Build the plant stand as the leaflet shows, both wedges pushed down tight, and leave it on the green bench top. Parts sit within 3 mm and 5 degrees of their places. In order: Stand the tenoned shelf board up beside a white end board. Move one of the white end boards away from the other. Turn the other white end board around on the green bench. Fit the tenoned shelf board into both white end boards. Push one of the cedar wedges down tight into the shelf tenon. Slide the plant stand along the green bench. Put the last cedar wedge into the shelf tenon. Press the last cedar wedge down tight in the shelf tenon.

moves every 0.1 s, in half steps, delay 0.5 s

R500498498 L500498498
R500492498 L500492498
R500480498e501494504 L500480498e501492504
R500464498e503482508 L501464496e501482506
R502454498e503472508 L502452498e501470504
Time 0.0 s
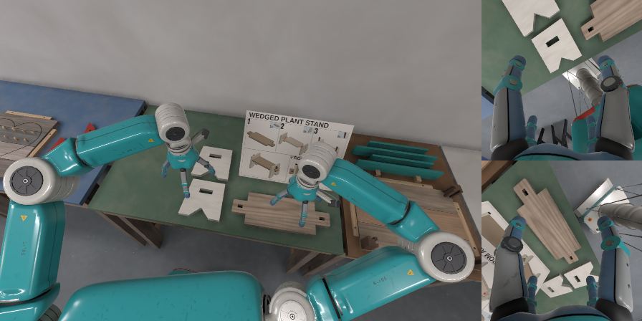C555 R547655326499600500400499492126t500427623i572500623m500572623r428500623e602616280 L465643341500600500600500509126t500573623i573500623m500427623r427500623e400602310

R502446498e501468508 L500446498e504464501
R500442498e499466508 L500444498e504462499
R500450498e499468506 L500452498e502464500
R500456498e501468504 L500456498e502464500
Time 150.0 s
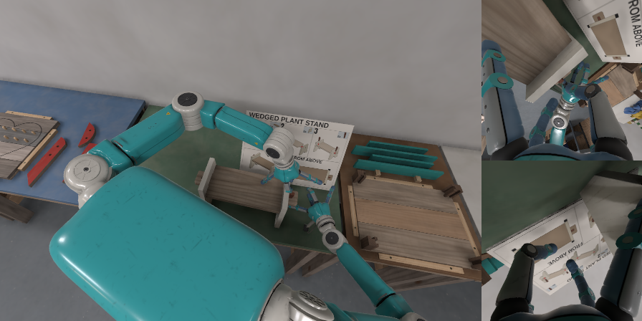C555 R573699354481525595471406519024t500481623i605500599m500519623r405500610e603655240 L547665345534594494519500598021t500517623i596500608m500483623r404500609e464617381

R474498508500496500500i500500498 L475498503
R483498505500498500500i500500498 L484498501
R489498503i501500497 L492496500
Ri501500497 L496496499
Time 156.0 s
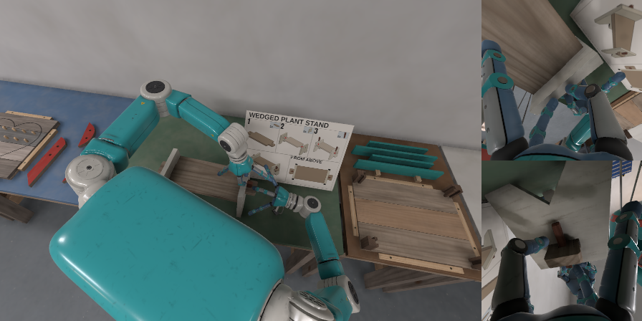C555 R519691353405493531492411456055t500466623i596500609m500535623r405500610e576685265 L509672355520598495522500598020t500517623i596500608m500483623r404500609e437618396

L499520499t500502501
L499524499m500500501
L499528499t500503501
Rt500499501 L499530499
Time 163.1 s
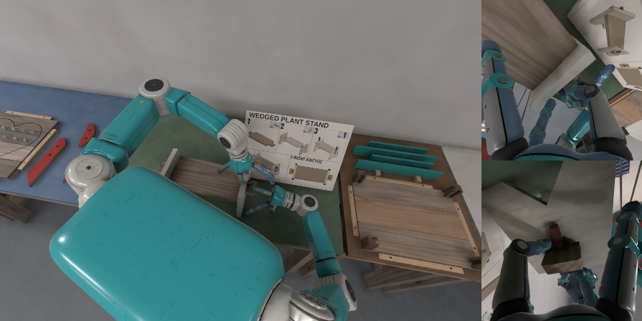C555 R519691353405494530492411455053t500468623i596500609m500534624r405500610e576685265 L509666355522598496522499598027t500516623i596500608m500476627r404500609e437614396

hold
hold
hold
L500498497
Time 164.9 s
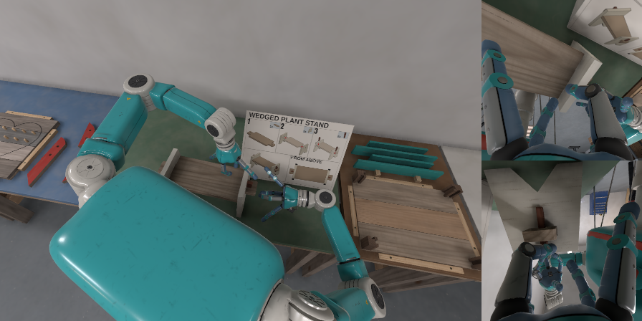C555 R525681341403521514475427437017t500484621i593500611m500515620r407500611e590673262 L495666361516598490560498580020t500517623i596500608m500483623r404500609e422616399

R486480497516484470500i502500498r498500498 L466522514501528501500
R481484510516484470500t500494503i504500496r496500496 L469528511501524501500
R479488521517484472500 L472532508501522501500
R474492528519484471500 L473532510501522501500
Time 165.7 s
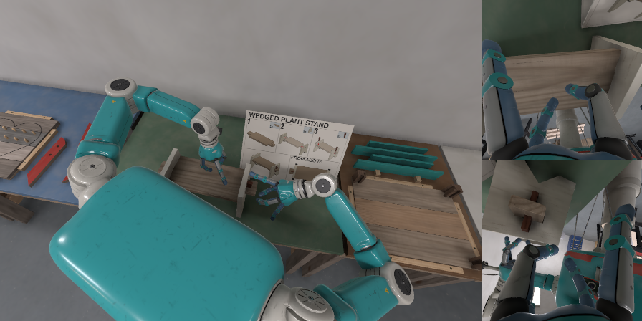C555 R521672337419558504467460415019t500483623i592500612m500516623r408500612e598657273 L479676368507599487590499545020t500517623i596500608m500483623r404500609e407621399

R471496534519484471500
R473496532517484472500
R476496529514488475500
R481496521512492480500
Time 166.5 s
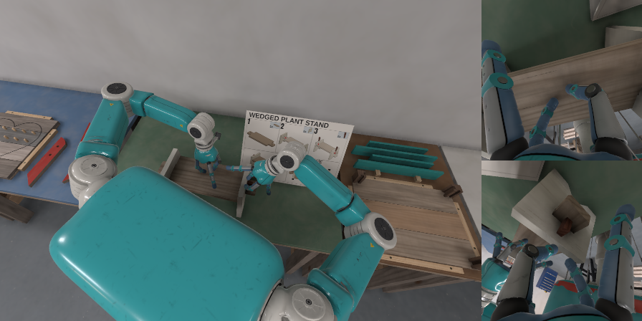C555 R510672352450586507478495403020t500483623i592500612m500516623r408500612e588643300 L474682370504599487595500532020t500517623i596500608m500483623r404500609e403623399

hold
R506502497 L499502499
R513508496 L499506499
R514510497 L499508499
R509508497 L500508500
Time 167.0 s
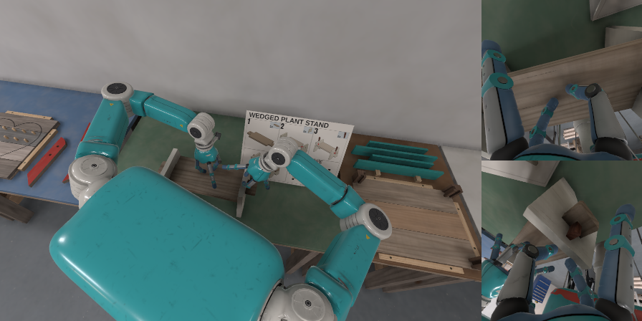C555 R509672354454588509481500402020t500483623i592500612m500516623r408500612e587642302 L474682370504599487595500532020t500517623i596500608m500483623r404500609e403623399

R503508497 L500512500
R497508500 L499516499
R496508501 L499518499m500501500
R493512501 L499520499t500497499i499500501m500506498r501500500
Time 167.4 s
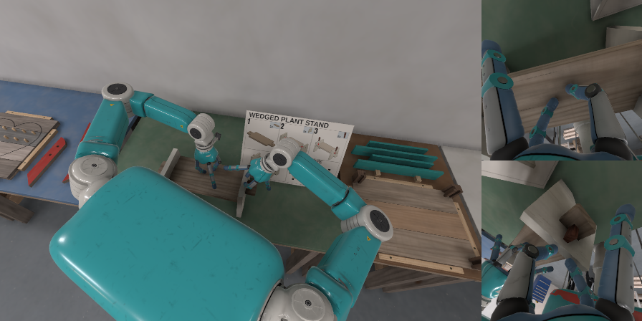C555 R511673353454588509480500402020t500483623i592500612m500516623r408500612e588642301 L474683370504599487595500532020t500517623i596500608m500483623r404500609e403624399

R490516501 L499522499t500493497i497500503m500512495r503500503
R487518501 L497524500t500489495i495500505m500518491r505500504
R486520503t500503499i503500497m500494498r497500497 Lt500489495i494500505m500516491r505500504
R483522503t500507497i501500499m500488495r499500499 Lt500495498i493500505m500509495r505500504
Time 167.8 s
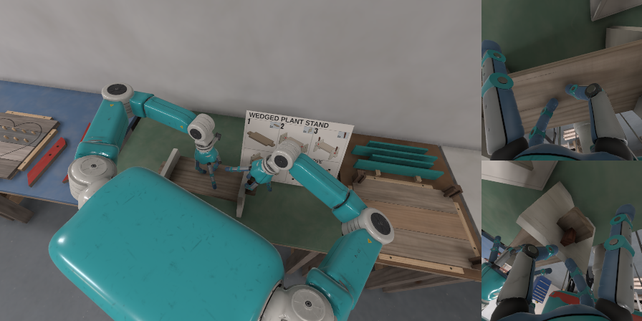C555 R512674353453588510480500402019t500484622i592500612m500516623r408500612e588643300 L474683370504599488595500532020t500516622i596500608m500483622r404500609e403624399

Rt500511495i498500501m500482491r502500501 L492512497t500513508i503500497m500487507r495500496
R483520497t500510495i497500503m500483491r503500503 Lt500516510i508500493r494500495
Rt500504499i497500503m500491495r503500503 Lt500517510i511500491
Rt500498503i498500502m500497500r502500502 Lt500518510m500486508
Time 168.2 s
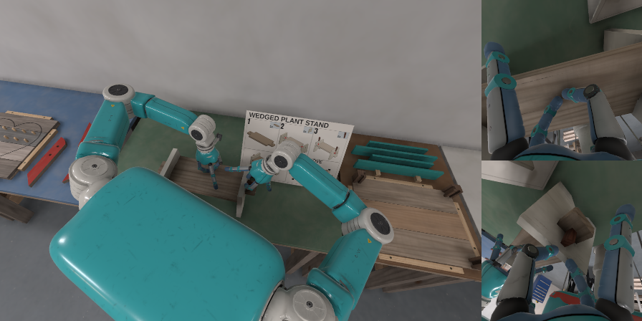C555 R511674354453588510480501402019t500484622i592500612m500517622r408500612e588644300 L475684370505599488595499532000t500507617i593500612m500495617r407500612e403625399

Rt500497504i497500502m500500501r503500502 Lt500519510i503500497m500484508
Rt500496505m500502503 Lt500521509i501500499m500482508
Rt500494505m500506504 Lm500481508
R486516497t500493506i501500499m500508505r499500499 L496520499t500522509m500479509
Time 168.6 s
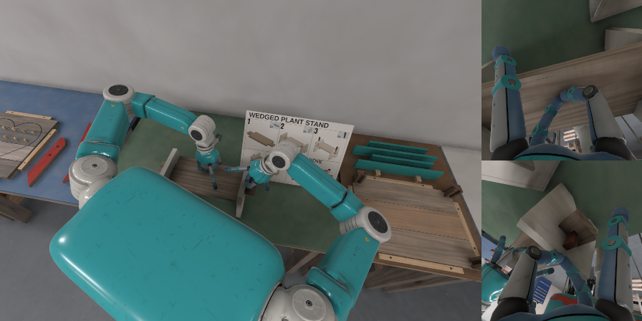C555 R510676355454588510480501402000t500495615i588500615m500504616r412500615e587644301 L475684370505599488595499532000t500507617i591500613m500494617r405500610e403625399

R486518500t500492506i502500498m500509505r498500498 L496522499m500478509
R484520501i503500497m500510506r497500498 L496524499t500522508m500476509
R483522503t500491506 L496528499m500474509
R480524503i504500498m500510506r497500498 L496530499t500523508m500473509
R480526503i504500497r496500497 Lm500471510
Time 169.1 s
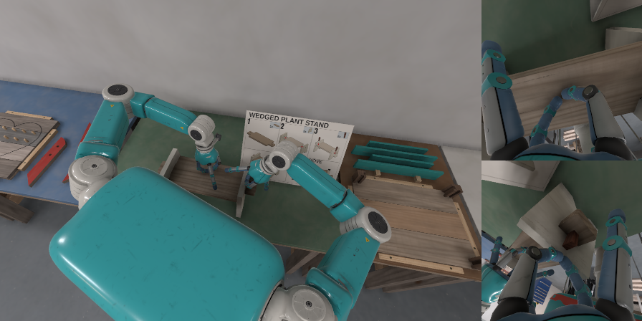C555 R510676354454588510480501402000t500494616i585500618m500504616r415500618e587644301 L475684370505599488595499532004t500509619i596500609m500492619r404500608e403625399

Ri504500497m500511507r496500496 L496530499t500523509m500469510
R479526504t500490508r496500497 Lm500468510
Ri503500498 Lt500524509m500466510
Rr498500498 Lm500464510
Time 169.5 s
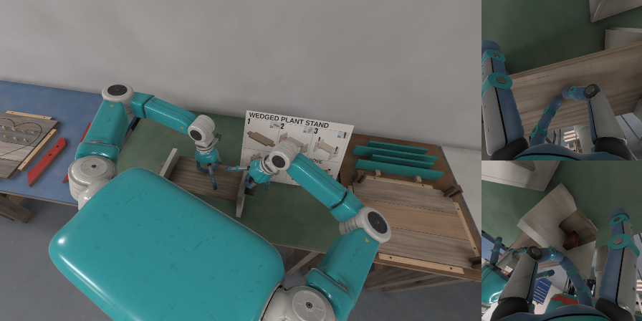C555 R510676355454588510480501402000t500494616i587500615m500505616r412500615e587644301 L475684370505599489595499532007t500511619i596500608m500491619r404500608e403625399

R479524501i502500499r499500499 Lt500525509m500463510
Ri501500499r498500498
Lt500525509m500462509
R477524503i501500499 Lt500525509
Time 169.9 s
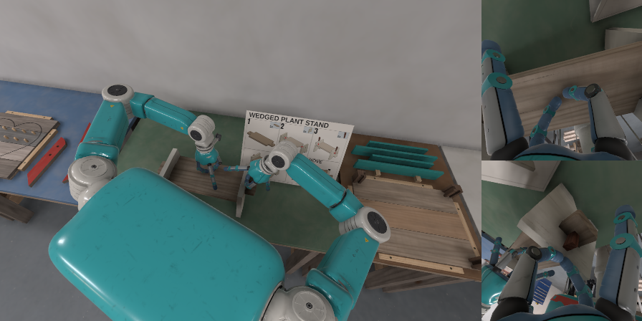C555 R510676355454588510480501402000t500494615i591500612m500506615r409500613e586644302 L475684370505599489595499532008t500511619i596500608m500490619r404500608e403625399

Lt500526509m500461509
R475524503
Lt500526509m500462508
R472524502 Lm500462508
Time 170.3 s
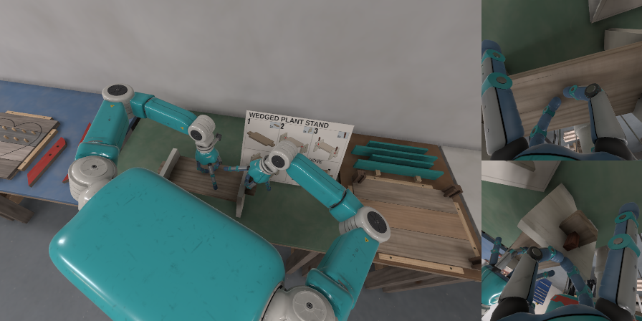C555 R510676355454588510480501402000t500494615i594500610m500506615r408500612e586644302 L475684370505599489595499532010t500513619i596500608m500489620r404500608e403625399

Lm500462508
R470524504 Lt500526508
hold
Lt500524507
hold
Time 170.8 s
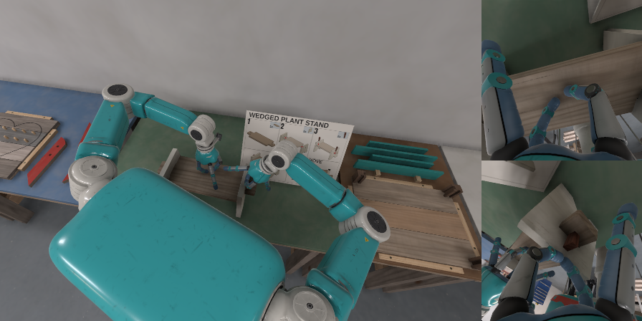C555 R510676355454588510480501402000t500494615i593500611m500506615r407500612e586644302 L475683370505599489595498532015t500514621i596500608m500486621r404500608e403625399

Lm500467506
Lt500521506
R494524500t500495507m500505507 Lm500468506
R497514497t500501503i500500499m500495501r499500499 Lt500520506
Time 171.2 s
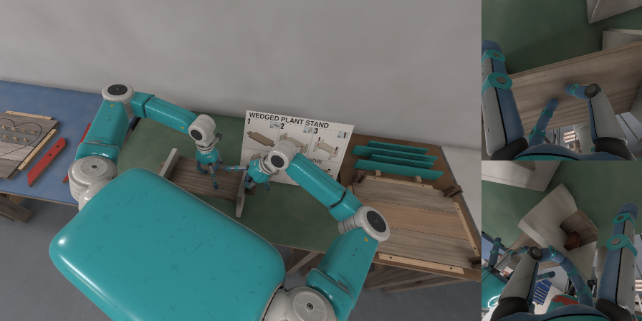C555 R510676355454588510480501402000t500495615i594500611m500505615r407500612e586644302 L476683370506599489595498532020t500516623i596500608m500483622r404500608e403625399

R502504493t500509498i498500501m500484493r501500501 L492536500m500469507e500510500
R500496494t500517491i496500503m500475482r504500503 Lt500519506e500510500
R497488497t500518490i496500503m500475481r505500504 Lm500470507
R489484503t500518489i497500502m500475480r505500504 Lt500518506
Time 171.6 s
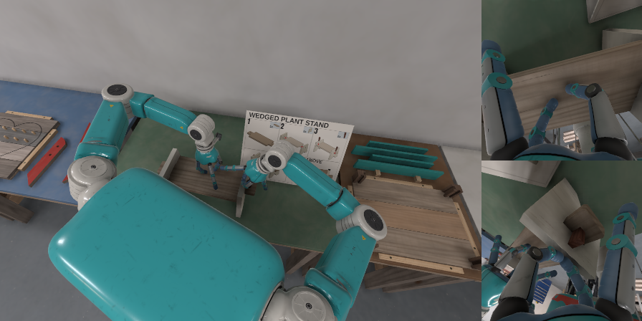C555 R507676355453588510480501402000t500494616i594500611m500505616r407500611e585644303 L475683370506599489595498532021t500517623i596500608m500483622r404500608e403625399

R477488508t500519487i498500501m500474479r505500503 Lt500517505
R473500510t500501503i511500491m500502504r492500493 Lm500470506
R474508508m500501504 Lt500516505m500471506
R484514507t500501502m500498502 Lm500471507
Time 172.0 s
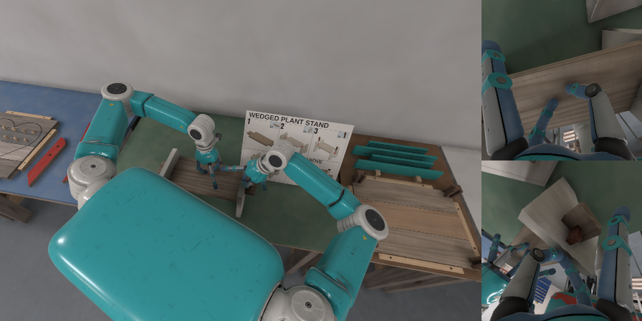C555 R508674354454588509480500402000t500495620i587500616m500503619r410500614e586643303 L475683370506599488595498532021t500517623i596500608m500483622r404500608e403623399

R493516504t500509494i505500495m500485491r498500498 Lt500515505
R500514503t500506497i497500502m500491495r505500504
Rt500504498i498500502m500493496r505500504 Lm500472507
Rt500504498r504500504 Lt500514505
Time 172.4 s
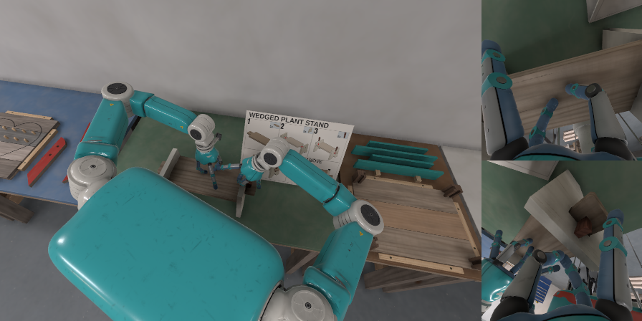C555 R503674355454588509480500402000t500495623i590500614m500506624r408500612e582643306 L475683370506599488595498532020t500517623i596500608m500483622r404500608e404623399

Rr504500503
Rr505500503 L500500503500500500500t500513505m500473507
Rt500504498m500494497r502500501
Rr502500501 Lt500503501
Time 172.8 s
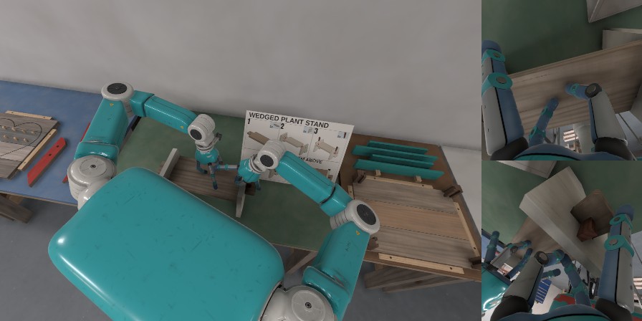C555 R502676355454588509481500402000t500496623i590500614m500505624r407500611e582644306 L475683370506599488595498532020t500517623i596500608m500483622r404500608e404623399

Rt500503498 Lt500491497m500487502
Lt500489496m500490502
Lt500491497m500492502
R500502500 L494514497m500495501
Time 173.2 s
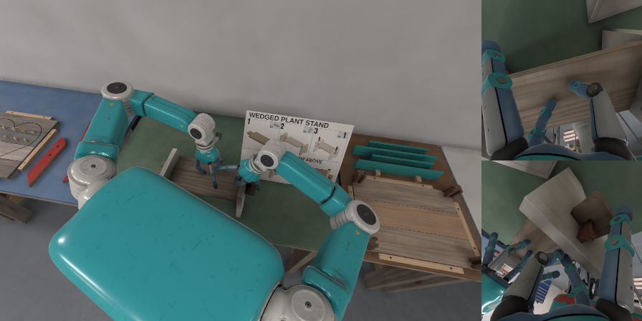C555 R502677356454588509480500402000t500496623i591500614m500505624r413500615e582645306 L476682370506599489595498532040t500527627i596500608m500473627r404500608e404623399

R501504499m500495497 L494518497m500497500
L496522499m500499500
R504502499 L499524499m500500501
R506502500t500503498m500495497 L500524500m500501502
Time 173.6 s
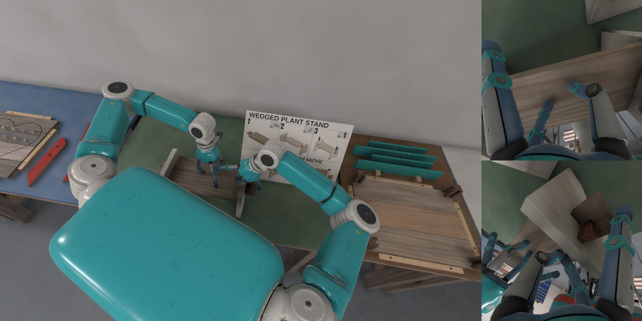C555 R502676356454588509480500402000t500495623i591500613m500505624r414500616e582644306 L476682370505599488595499532033t500519624i596500608m500472627r404500608e404623399

R507504499 L501526501m500502502
R508504500 L501526501m500504502
R508502500 L501528501m500505502
R510502502t500503498 L501528501m500506502
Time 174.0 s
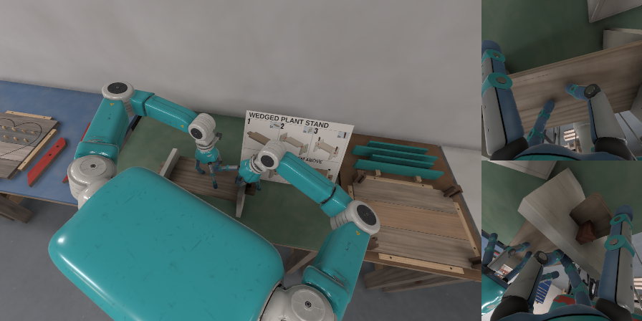C555 R502677355454588509480500402000t500495623i591500613m500505624r414500616e582645305 L475683370504599488595500532029t500517624i596500608m500475624r404500608e404623399

R508504500m500496497 Lm500506502
R508504500t500510493m500486490r499500500 Lt500499499m500506501
R508504500t500519487i499500500m500474479r501500501 L501528504m500506501
R507504502t500524481i497500502m500468470r505500503 Lm500506501
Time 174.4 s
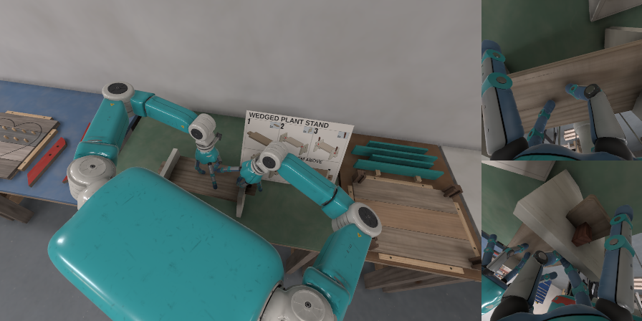C555 R504678355454588509480500402000t500495623i591500613m500505623r414500616e583645304 L475683370504599488595500532027t500517624i596500608m500477624r404500608e404623399

R508504503i496500503
Rt500524482r506500503 Lm500505502
Ri499500500m500468471r506500503 Lm500505502
R507504502r506500503 Lt500500501
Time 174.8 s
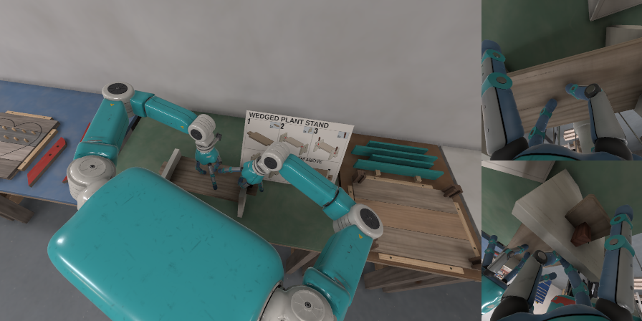C555 R505678354453588509480500402000t500495622i591500613m500504622r413500616e584645304 L475683369504599488595500532023t500517623i596500608m500480623r404500608e404623399

Rt500524482 L503526506t500501501m500501503
R504498501t500523483i503500498m500469473r502500501 Lt500501501
R497482500t500512491i506500496m500482485r493500497 Lt500501501m500500503
R496458499t500500501i514500489m500500501r480500487 L501520504m500499503
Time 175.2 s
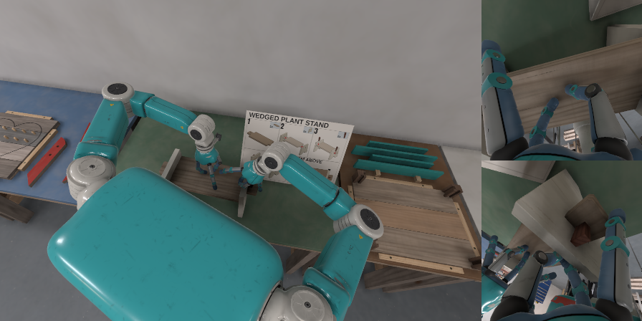C555 R505678354453588509480500402000t500496622i586500617m500503622r419500619e584645303 L475683369505599488595499532017t500516622i596500608m500485622r404500608e404624399

R507430493500498500500t500506496i512500491m500490494r484500489 L497506500500500500500
R526416478500496500500t500515490i506500495m500478484r494500495 L496482499m500498503
R539420451500494497500t500524481i499500500m500467470r503500502 L499448499t500501501
R543430430500492494500i495500504m500467469r505500504 L499420496m500498500
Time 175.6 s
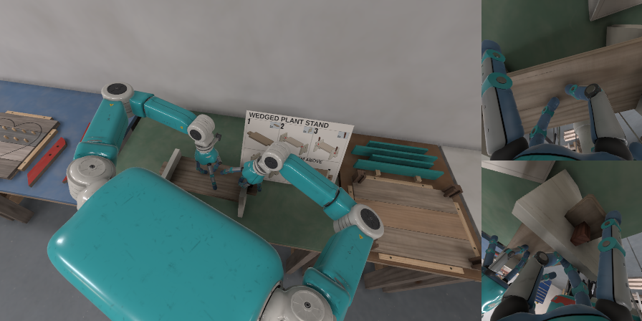C555 R505676354454588509480500402000t500497623i584500618m500504623r422500621e584645304 L475683369505599488595499532017t500516622i596500608m500485623r404500608e404624399

R546436421500490494500i495500504m500467470r506500504 L499420496t500499500m500499498
R546438421500488494500i494500504r506500504 L499438499t500499499
R548440423499488493500t500518486i494500504m500473477r506500504 L500468500
R548440420499488493500t500512491i494500504m500481486r506500503
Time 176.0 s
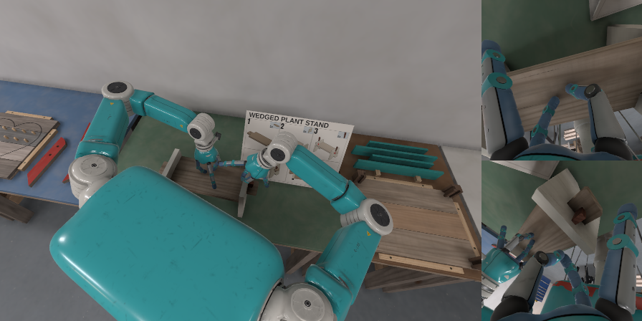C555 R510661349454588508483500402000t500497622i592500612m500504623r409500613e589636303 L474678370505599488595499532019t500517624i596500608m500484625r404500608e403621399

R548440420499488493500t500505496i494500503m500491494r506500503
R546440421499490493500t500500499i494500503m500498498r506500503
R548440423497490494500i499500501r503500502
R548440423499488496500t500501498i501500499m500498498r498500499
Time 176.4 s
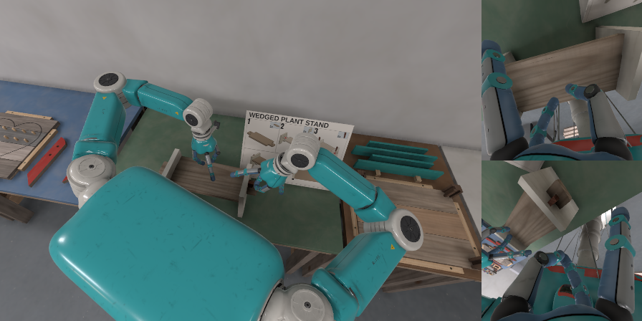C555 R519649335457590506489501401000t500497622i586500616m500504623r415500617e596630296 L474666369505599488595499531019t500517623i596500608m500484624r404500608e403614399

R546438421500488494500i503500498r495500497
R546438421499490493500i505500496r494500497
R546438421499490493500i504500497r495500497e515460427
R548438423497488494500i503500498r496500498e512464424
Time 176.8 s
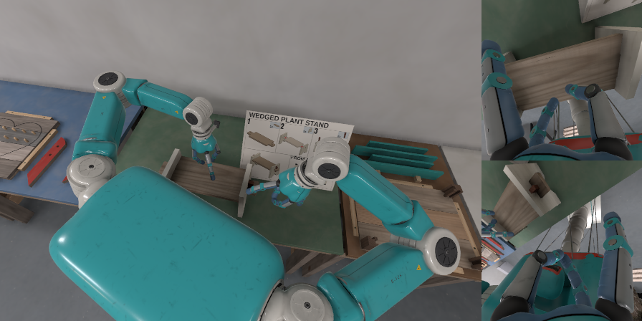C555 R531635316462592502498501400000t500495622i580500620m500505622r422500621e605620281 L474666369505599488595499531019t500516623i596500608m500484623r404500608e403614399

R549438421497488494500t500499501i512500491m500501501r487500491e505456408
R546438421499490496500e500458402
R546438421500490494500e490456395
R545440426499490493500t500501501m500499501e483458399
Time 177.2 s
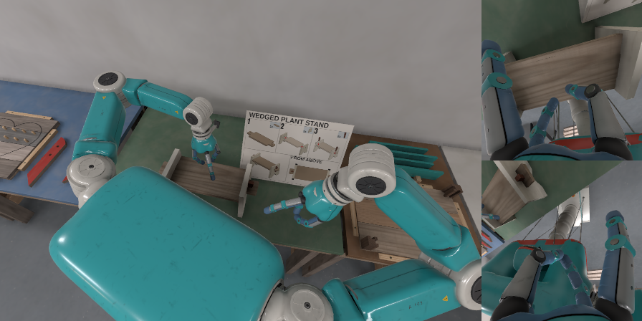C555 R540623301465594500505502400000t500494622i583500618m500505622r417500618e608614270 L474666369505599488595499531019t500516623i596500608m500484623r404500608e403614399

R536450437499490496500t500502500e469452391
R527462454499492496500t500502499m500498498e457446391
R514480475t500510493i499500502m500483489r500500499e470466435
Rt500519486i497500503m500472477r503500502
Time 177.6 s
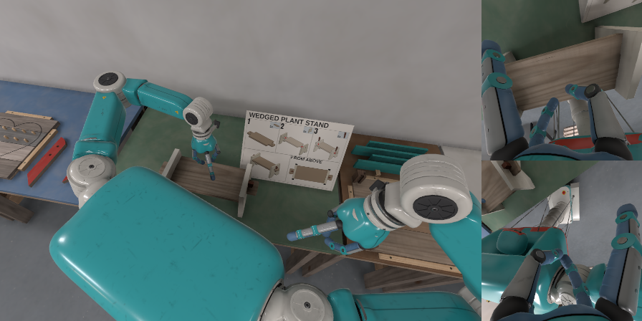C555 R550610284469595497513501401000t500493622i593500610m500506623r406500611e610605251 L474666369505599488595499531019t500517623i596500608m500484623r404500608e403614399

Rt500516488i495500504m500476481r507500506
Rt500508494i495500504m500486490r509500506
Rt500501499i495500504m500496498r508500506
Rt500499500i495500504m500499499r502500502
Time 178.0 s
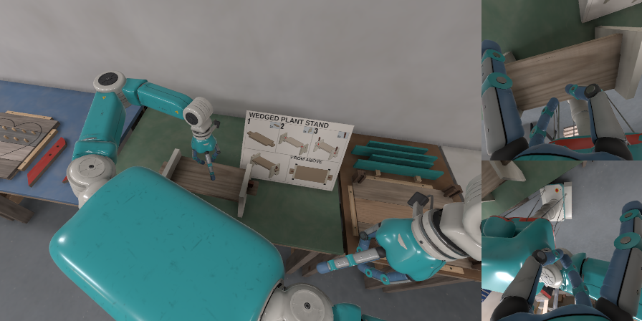C555 R558601272473596495519500402000t500494623i596500609m500505623r405500610e603594227 L474666369505599488595499531019t500517623i596500608m500484623r404500608e403614399

Ri494500504r501500500 L499496499
Rt500500499r496500497
Rr495500496
Rt500501499r493500495
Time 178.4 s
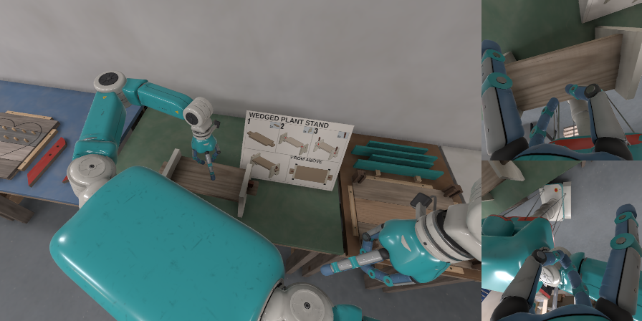C555 R558601272473596495519500402000t500495621i591500613m500503622r415500617e602593225 L474666369505599488595499531019t500517623i596500608m500484623r404500608e403614399

Rt500503498i501500499m500495497r493500495
Rt500513492m500482487
Rt500511494i494500503m500485490r499500500 B500500503
Rt500503499i494500503m500496498r504500503 B500500509
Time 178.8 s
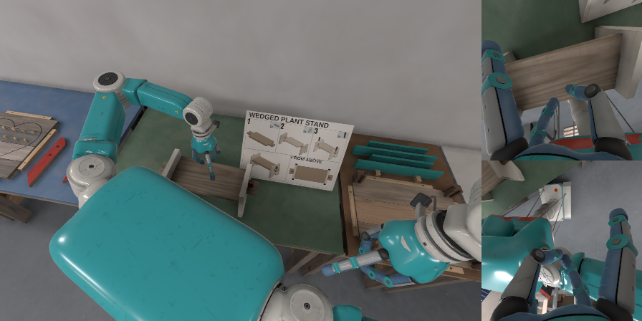C555 R558601272473596495519500402000t500493622i585500617m500504622r417500619e602593225 L474666369505599488595499531019t500517623i596500608m500484623r404500608e403614399

Rt500499500i495500503m500500499r502500501 B500500519
Ri500500501m500500499r499500499 B500500529
Ri503500499m500499499r497500497 B500501536
R499498501i504500498r498500499 B500502542
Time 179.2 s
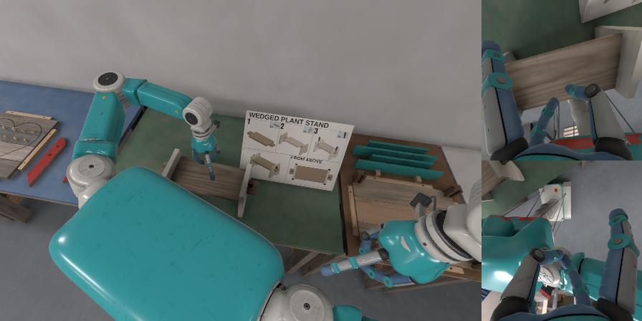C555 R558601272473596495519500402000t500495621i585500616m500503621r413500616e602593225 L474666369505599488595499531019t500517623i596500608m500484623r404500608e403614399

Rt500507496i504500497m500489494r500500499 L498498501 B501503550
Rt500516489i502500499m500477482r502500501 B501504557
Rt500520485i497500502m500473475r503500502 B501506562
R500498500t500513491i494500503m500482485r506500503 B500507566
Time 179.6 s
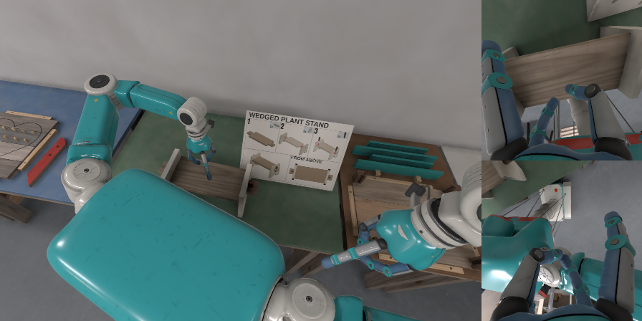C555 R559601277474596493526500403000t500493621i582500619m500504621r414500617e606593234 L468666369506599489592499538019t500517623i596500608m500484623r404500608e395614393

Rt500506496i494500503m500491494r506500503 B500509570
Rt500499500i494500503m500501501r506500503 B500511574
Rt500497500i496500502m500502501r505500503 B501513578
Rt500498500i501500499r500500501 B500516577
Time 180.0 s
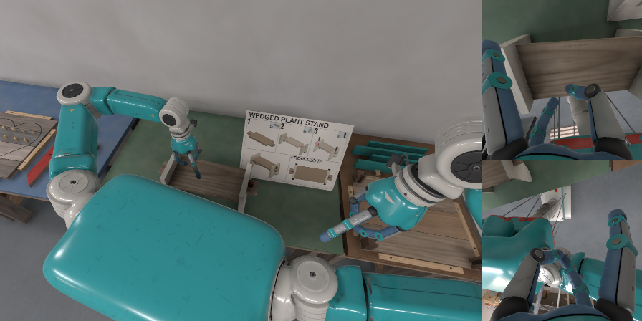C555 R559601290475596489539500408000t500495620i585500617m500502620r415500617e611593251 L456666368507599489586499551019t500517623i596500608m500484623r404500608e383614384

Rt500501499i506500497m500498498r496500498 B500518576
R499498498t500512493i507500496m500484488r494500497 L499498498 B500520579
Rt500520486i504500498m500474477r497500498 B501523581
Rt500519486i497500502r502500501 B502525580
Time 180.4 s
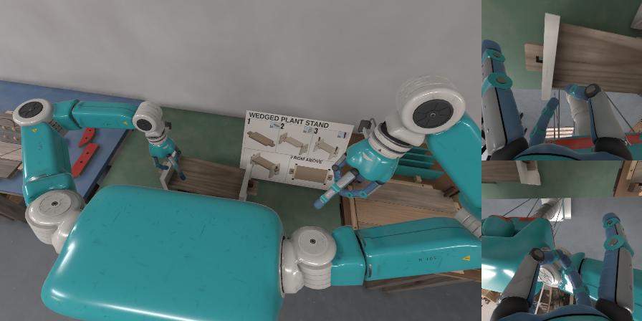C555 R556601310478596484558500419000t500493621i578500621m500504621r421500620e615593282 L439666363509599491573499568019t500517623i596500608m500484623r404500608e364614364

Rt500512492i494500503m500484487r506500503 B502527579
Rt500505496i494500503m500493495r506500503 B503529576
Rt500498500i494500503m500502501r506500503 B505532572
Rt500497501i497500501m500504502r502500501 B506534564
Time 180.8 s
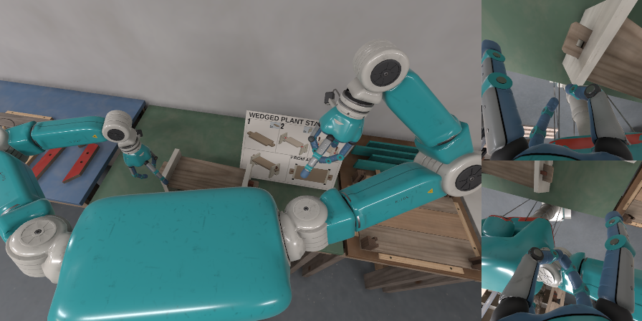C555 R547601332483596479578500437000t500494620i583500618m500502619r417500619e610593326 L420666353511599494553499585019t500517623i596500608m500484623r404500608e346614330

Rt500497501i503500499r497500498 B506535552
Rt500501499i508500496m500499499r493500496 B505537540
Rt500511493i508500496m500484489r492500496 B504539534
Rt500520486i503500498m500473477r496500498 B504540531
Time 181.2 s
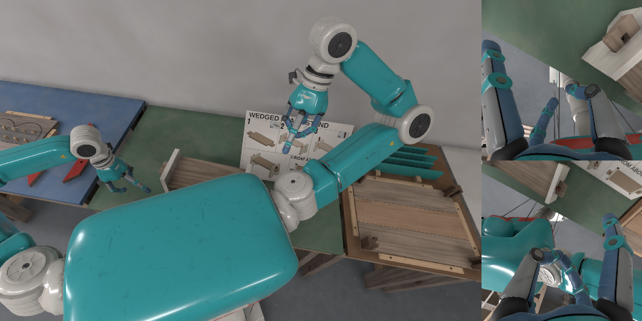C555 R535601348488596476589500455000t500494620i577500621m500503619r423500621e601593351 L407666341512599497533499594019t500517623i596500608m500484623r404500608e340614307

Ri498500501r503500502 B503541528
R500498500t500512493i494500503m500484488r506500503 B502542520
Rt500505497i494500503m500493495r506500503 B502543514
Rt500498501i494500503m500502502r506500503 L504496495500500500500 B501544513
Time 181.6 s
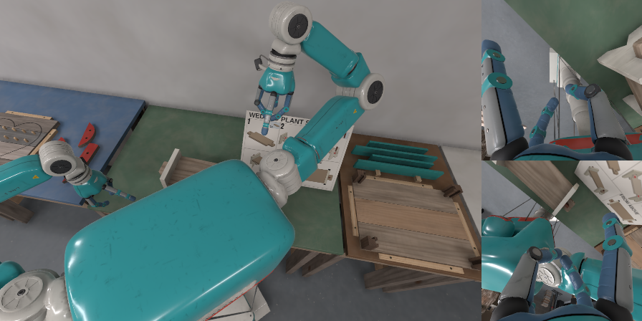C555 R521601361493596474596500473000t500492620i580500620m500505620r420500620e584593378 L397666330513599499515499599019t500517623i596500608m500484623r404500608e338614281

Rt500497501i497500501m500504502r503500501
R500498500t500497501i503500498r497500498
Rt500502499i508500496m500498498r493500496
Rt500512492i508500496m500483488r492500496 L503496499
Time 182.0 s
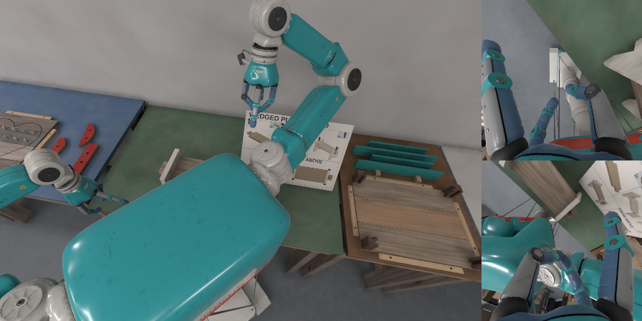C555 R513601368496596473598500483000t500494620i578500621m500502619r422500621e572593392 L392666324513599500505499600019t500517623i596500608m500484623r404500608e339614268

Rt500521485i504500498m500472476r497500498
Rt500518487i496500502m500476479r504500502
Rt500511493i494500503m500485489r506500503
Rt500504497i494500503m500494496r506500503
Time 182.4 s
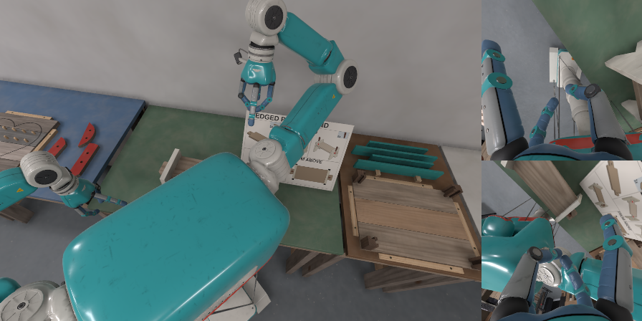C555 R512601368496596473599500483001t500491621i577500621m500505621r423500621e571593393 L392666324513599500504499600019t500517623i596500608m500484623r404500608e339614267

Rt500497501i494500503m500504502r506500503
Rt500497501i498500501m500504502r502500501
Ri504500498m500503502r496500498 B500500500
Rt500504499i508500496m500495498r491500496
